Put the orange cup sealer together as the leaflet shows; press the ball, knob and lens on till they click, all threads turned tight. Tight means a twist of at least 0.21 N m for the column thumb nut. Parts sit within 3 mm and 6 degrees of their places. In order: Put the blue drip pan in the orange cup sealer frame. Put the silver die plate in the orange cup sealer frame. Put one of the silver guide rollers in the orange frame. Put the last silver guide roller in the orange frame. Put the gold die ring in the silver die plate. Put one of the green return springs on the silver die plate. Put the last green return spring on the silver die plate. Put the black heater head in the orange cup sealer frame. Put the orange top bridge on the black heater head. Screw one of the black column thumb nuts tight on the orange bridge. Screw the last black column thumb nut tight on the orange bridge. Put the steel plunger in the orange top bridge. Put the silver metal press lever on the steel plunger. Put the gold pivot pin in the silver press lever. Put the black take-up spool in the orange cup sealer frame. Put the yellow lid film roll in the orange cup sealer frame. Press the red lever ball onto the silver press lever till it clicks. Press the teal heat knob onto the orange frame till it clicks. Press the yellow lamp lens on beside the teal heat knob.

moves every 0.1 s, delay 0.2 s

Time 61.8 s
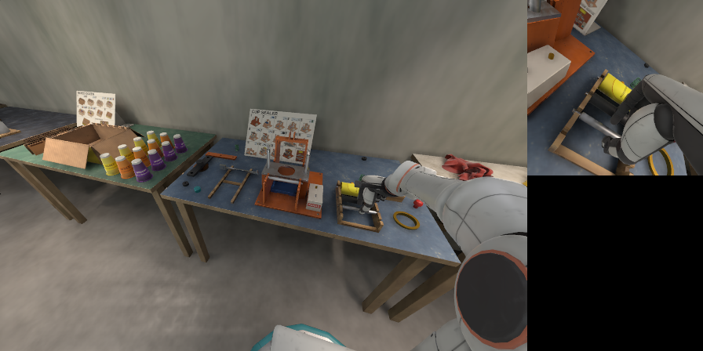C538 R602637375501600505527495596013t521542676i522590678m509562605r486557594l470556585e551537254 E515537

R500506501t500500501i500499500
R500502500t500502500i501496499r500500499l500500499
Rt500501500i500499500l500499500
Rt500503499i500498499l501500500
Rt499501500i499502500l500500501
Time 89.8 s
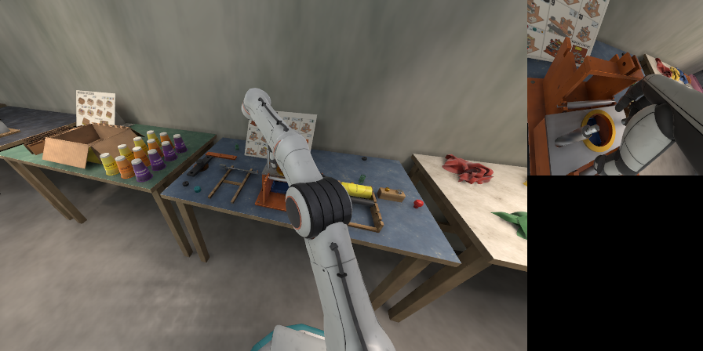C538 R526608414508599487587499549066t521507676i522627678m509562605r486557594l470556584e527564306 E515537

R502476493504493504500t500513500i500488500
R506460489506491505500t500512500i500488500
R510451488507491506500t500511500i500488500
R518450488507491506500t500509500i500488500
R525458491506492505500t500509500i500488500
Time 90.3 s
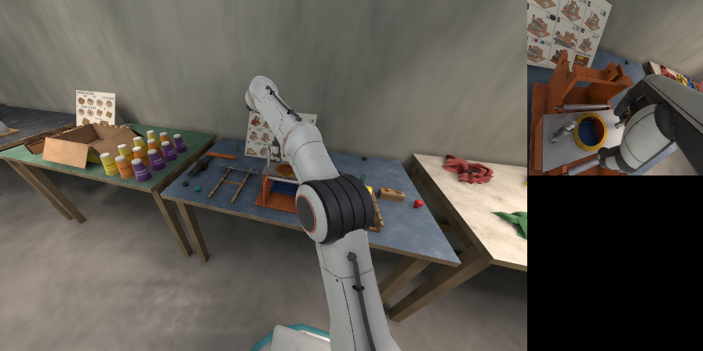C538 R527596412504600493582501558044t522522676i521612678m509562605r486557594l470556584e530557298 E515537

R535469494506493505500t500509500i500495500
R543480497506493505500t500502500i500496500
R551491500506493505500t500503500
R555501502505493504500t500501500i500496499
R556510504505494504500t501507499i501491498m500500497r500500497l501500498
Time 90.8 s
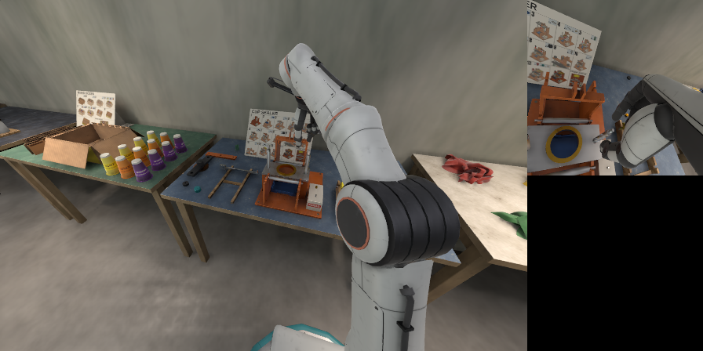C538 R544579410494600504572501570027t521533676i521600678m509562605r486557594l470556584e540546284 E515537

R554515505505495504500t500499500i500499500m500500501r500499500l501500500
R554519506505496503500t500505499i500496499m500500499r500500499l500500499
R552520507505496502500t499498501i499504501m500500502r500500502l500500501
R550523507504496502500l500500501
R551525507504497502500
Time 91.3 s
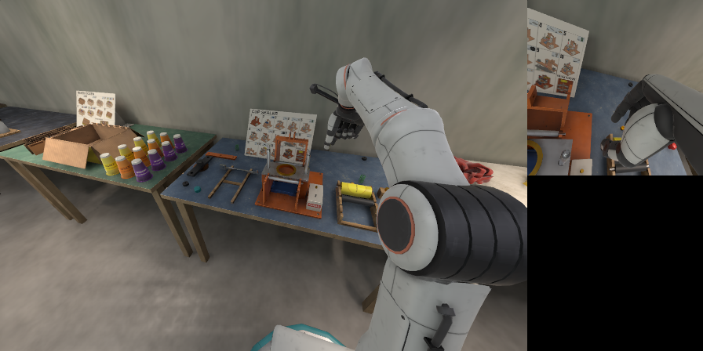C538 R572586414486599510563501577020t522537676i522595677m509562604r486557593l470556583e550543278 E515537

R550526507504497502500
R550527507504497502500
R549528508503497502500
R548528508503498502500
R547529509503498502500
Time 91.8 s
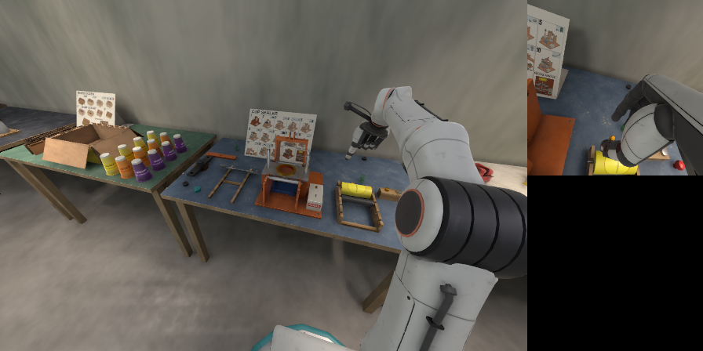C538 R599599418481597514557499582024t521534677i521598678m509562605r486557594l470555584e560546282 E515537

R547530509503498502500
R543528508503498501500
R540526507503498501500
R534522506
R528520506502499501500
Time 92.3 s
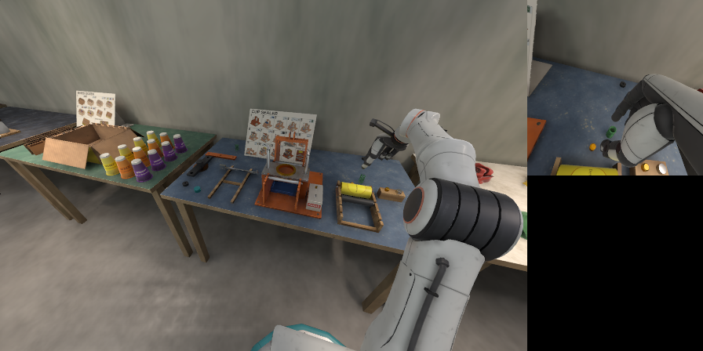C538 R625616424477596517552498585024t521534677i521599678m509562605r486557594l470555584e575557293 E515537

R523518505
R518517504
R509517504501500500500
R500518503
R496518503
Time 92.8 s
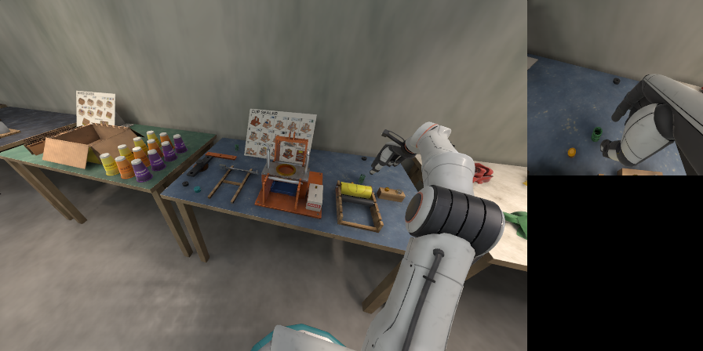C538 R637625427475595517551498586024t521534677i521599678m509562605r486557594l470555584e582564297 E515537

R495516502
R497508501
hold
hold
hold
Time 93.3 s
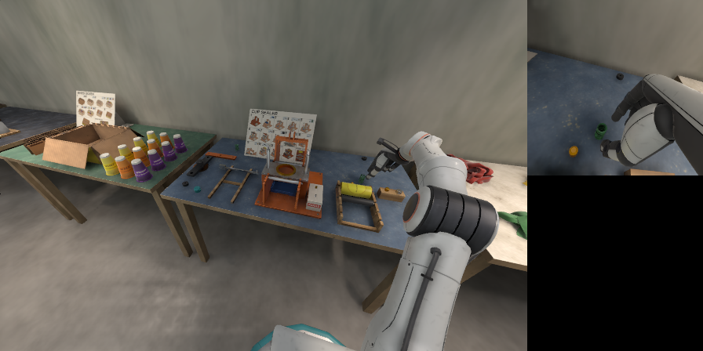C538 R635632428475595518551497586024t521534677i521599678m509562605r486557594l470555584e582565299 E515537

R498505502
R497510506501499500500
R496514508
R496513507
R496513505
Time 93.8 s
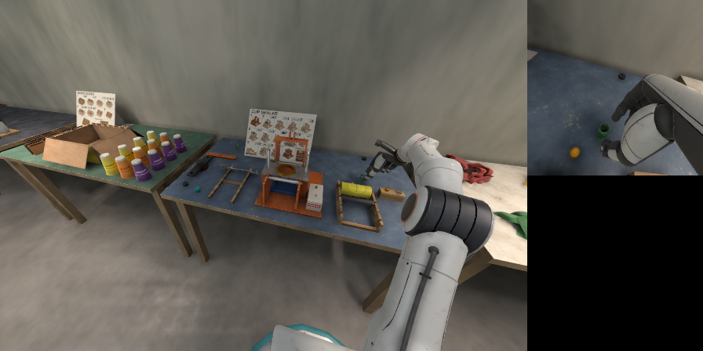C538 R634636430475595518550497586024t521534677i521599678m509562605r486557594l470555584e583567300 E515537

R497510503
R497507502
R497506502
hold
hold
